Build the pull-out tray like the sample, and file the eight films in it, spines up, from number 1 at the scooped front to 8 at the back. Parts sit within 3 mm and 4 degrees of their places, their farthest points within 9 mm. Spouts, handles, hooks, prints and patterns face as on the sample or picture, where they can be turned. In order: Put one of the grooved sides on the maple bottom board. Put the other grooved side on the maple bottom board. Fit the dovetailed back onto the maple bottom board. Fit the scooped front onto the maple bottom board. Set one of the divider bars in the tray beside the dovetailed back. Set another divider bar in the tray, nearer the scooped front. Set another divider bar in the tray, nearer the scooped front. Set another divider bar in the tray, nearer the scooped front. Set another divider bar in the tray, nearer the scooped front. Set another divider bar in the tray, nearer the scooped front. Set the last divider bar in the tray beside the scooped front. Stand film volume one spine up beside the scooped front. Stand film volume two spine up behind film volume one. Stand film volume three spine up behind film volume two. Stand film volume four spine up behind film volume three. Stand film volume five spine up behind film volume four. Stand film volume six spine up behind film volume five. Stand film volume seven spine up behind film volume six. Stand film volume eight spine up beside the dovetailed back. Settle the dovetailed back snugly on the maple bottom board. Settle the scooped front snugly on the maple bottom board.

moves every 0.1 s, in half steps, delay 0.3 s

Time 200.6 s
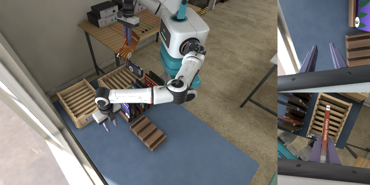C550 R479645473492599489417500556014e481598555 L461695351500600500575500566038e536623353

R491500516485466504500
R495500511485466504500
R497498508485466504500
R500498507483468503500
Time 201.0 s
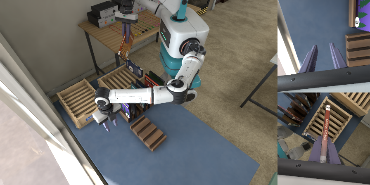C550 R476645478492597475405501532014e482605567 L461695351500600500575500566038e536623353

R502498504484468501500
R506498502486466500500
R506498499484466499500
R506498499484466499500
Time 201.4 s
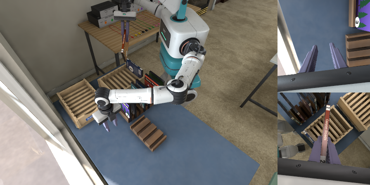C550 R476645480497592462400500507014e483613575 L461695351500600500575500566038e536623353

R508500498485466497500
R508504498485466494500
R508522498485466494500
R507546500485466494500
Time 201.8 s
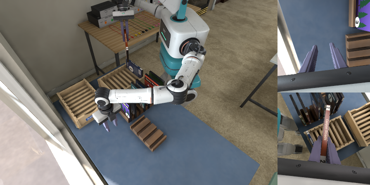C550 R477645480510587452402500480014e484620578 L461695351500600500575500566038e536623353

R507572500485466494500
R507592500486468493500
R507602500488470492500
R506604502490472493500
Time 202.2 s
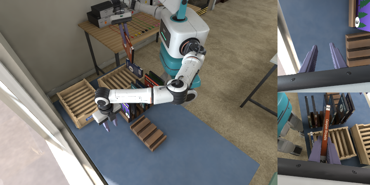C550 R479652479527580447411500455014e484631580 L461695351500600500575500566038e536623353

R506596502493480495500
R503582502497490498500
R502556501498496499500
R500534500
